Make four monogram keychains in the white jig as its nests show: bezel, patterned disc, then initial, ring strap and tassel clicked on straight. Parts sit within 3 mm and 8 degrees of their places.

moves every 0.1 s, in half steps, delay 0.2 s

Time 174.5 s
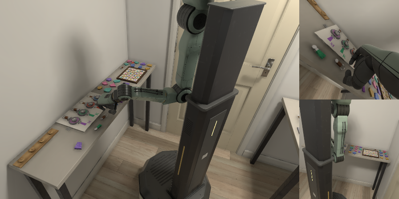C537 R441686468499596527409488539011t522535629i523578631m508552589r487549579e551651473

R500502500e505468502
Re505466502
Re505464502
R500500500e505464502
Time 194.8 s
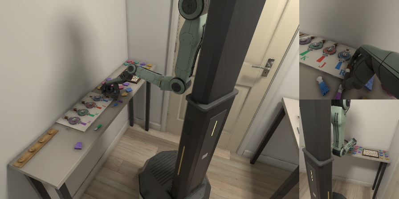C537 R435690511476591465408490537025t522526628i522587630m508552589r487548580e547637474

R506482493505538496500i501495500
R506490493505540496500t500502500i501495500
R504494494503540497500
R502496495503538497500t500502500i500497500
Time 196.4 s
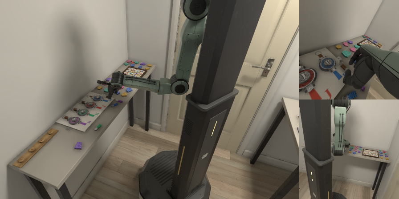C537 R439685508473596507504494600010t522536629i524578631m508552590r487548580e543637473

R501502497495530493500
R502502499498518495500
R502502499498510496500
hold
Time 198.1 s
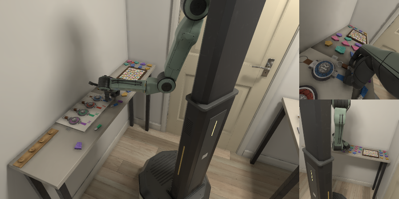C537 R438692510481597513538495592010t522535629i524578631m508552590r487548580e527634473

Rt500505500i500495500
Ri500495500
Ri501495500
Ri501495500
Ri501495500
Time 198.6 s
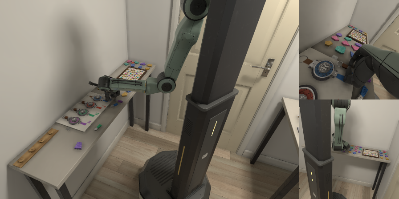C537 R438692510481597513538495592004t522539629i524574631m508552590r487548580e527634473

Rt500499499i500498499
Rt500503497i500497497m500500497r500500498
Rt501506496i501495496m500499496r500500496
Rt501508497i501494497
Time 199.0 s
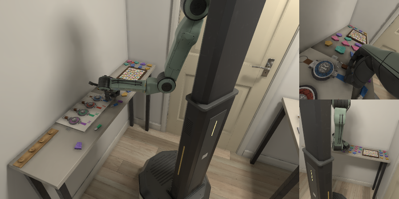C537 R438692510481597513538495592002t522539629i525569631m508552590r487548580e527634473

Rm500500496r500500496
Rt500504499i500496499m500500496r500500497
Rm500500496r500500497
Rm500500496r500501497
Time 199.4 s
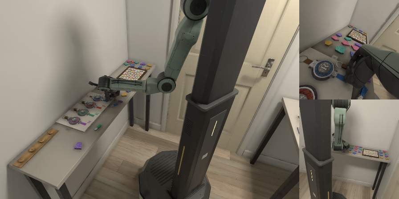C537 R438692510481597513538495592001t522540628i524570630m508552585r487548576e527634473

Rt501504498m500500496r500501497
hold
Rm500501497r500501497
R500500500
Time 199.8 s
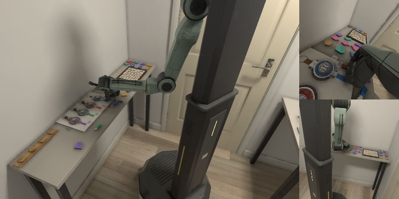C537 R438692510481597513538495592002t522540629i524569631m508552579r487549571e527634473

R500492500
R498480501i501496498m500501499r500502499
R489464500
R475454502500502500500
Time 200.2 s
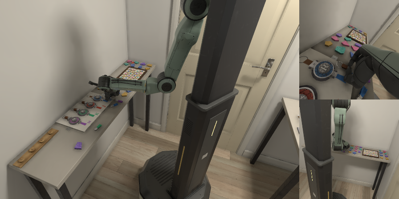C537 R438691510481597513538495592002t523540629i524569631m508553577r487550569e527634473

R444468503
R419486505500504500500
R408500505
R410506505500502500500t501505498i501495498
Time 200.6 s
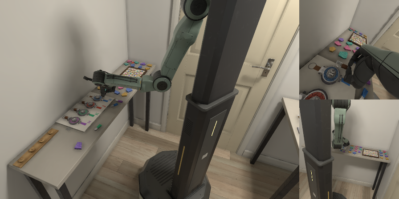C537 R429684510481597513539495592002t523540629i525569631m508554576r487552568e520632473

R425512503501502502500t501506497i501494497
R444518501501502502500t501507497i501493497r500500499
R470522500t501508497i501492496
R489522500t501509496
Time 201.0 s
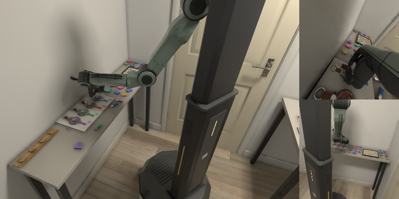C537 R411686511482597514541494591002t523540629i525569631m508554576r487552568e500624473

R500514500498500501500t500508496m500500499
R502504499t500505498i501495498
Rt501504498i501496498
Rt501504498
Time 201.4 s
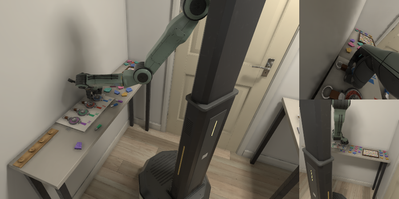C537 R409690511482597514541495591002t522540629i524569631m508554576r487552567e495621473

R500500500
hold
hold
R501506502
R501512502t500503498i500497498
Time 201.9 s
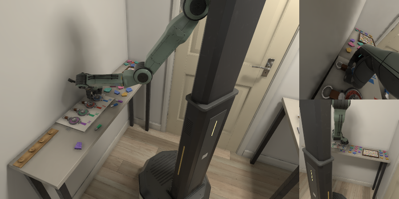C537 R409690511482597514541495591002t523540629i525569631m508554575r487552567e495621473

R500510500t500501500i500499500
Rt500499500i500501500
hold
Rt500499500i500501500
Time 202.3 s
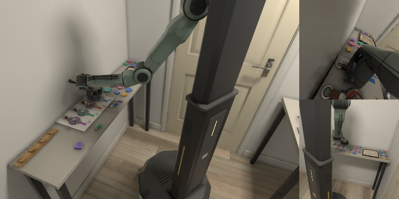C537 R409691512482597514541495591003t523539629i524569631m508554575r487552567e494621473

Rt500499500i500502500
Rt500497500i500504500
Rt500494500i499508500m500499504r500498504
Rt500496500i499506500m500499507r500497507
Rt500499500m500501508r500497508
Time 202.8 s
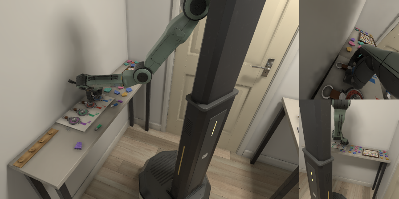C537 R409691512482597514541495591007t522537629i524573631m508554575r487552567e494621473

Rm500500507r500499507
Rt500501500m500500506r500500505
Rm500499505r500500504
hold
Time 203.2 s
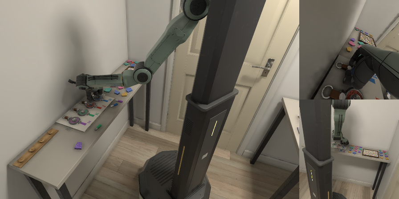C537 R409691512482597514541495591012t522535629i523578631m508553585r487549577e494621473

hold
R500488500
R501474497500498500500t500501500i500498500
R510464483500486500500t500502499i500497499
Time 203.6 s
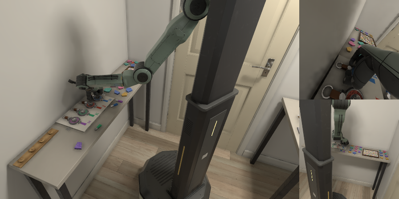C537 R409691512482597514541495591011t522535629i523578631m508552589r487549580e494621473

R519464463499474498500t500501500i500499500
R527476442500462496500
R532494429499454494500
R534506424499450494500
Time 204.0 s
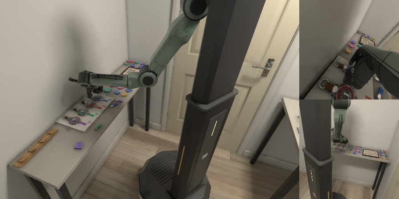C537 R411684506481598511528495596009t522536628i523576631m508552589r487549580e501625472

R534506424500448496500
R536506423500448496500
R536506423500448496500
R533506422500448496500
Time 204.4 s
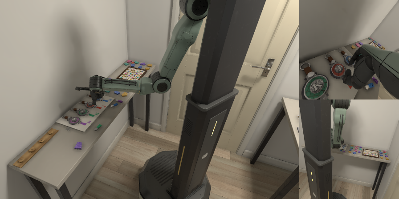C537 R419684489483598504490494599009t522536629i523576631m508553589r487549580e519632469

R533506422499450494500
R533504422500450496500
R532504423500448496500
R533506422502448495500
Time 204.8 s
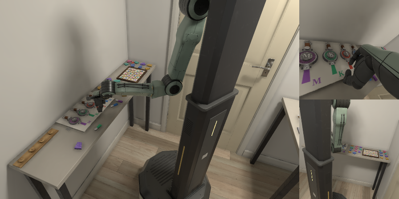C537 R427685471486599499453494588009t522536629i523576631m508553589r487549580e534636469

R532506425503450497500
R529504431501456497500
R524504441501462497500
R516504458501472497500
